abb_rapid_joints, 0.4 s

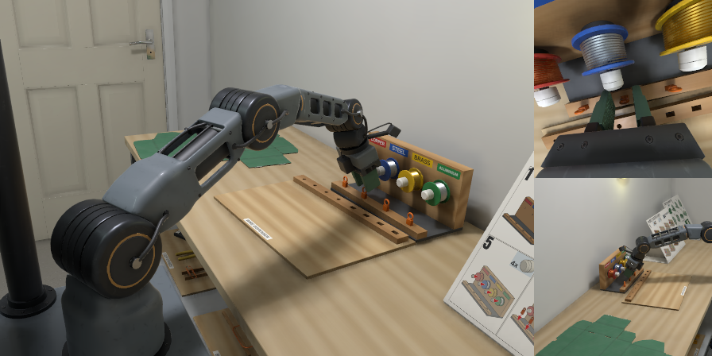R joints -26 59 47 -16 53 -145, 701 263 869, 43 -3 -90, -5 -100 1, 30. Torso joints 402. Base. Camera -4 -639 1314, 40 84 -37, 90 -43 2
MoveAbsJ [-25.6,59.3,46.5,-15.7,52.6,-144.7], vmax, fine, tool0;
g_MoveTo 29.9;
Set_torso [402.1];
Set_base [0.0,0.0,0.0];

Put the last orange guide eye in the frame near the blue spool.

MoveAbsJ [-26.7,48.9,54.4,-15.7,55.3,-144.2], vmax, fine, tool0;
Set_base [0.1,0.0,0.0];
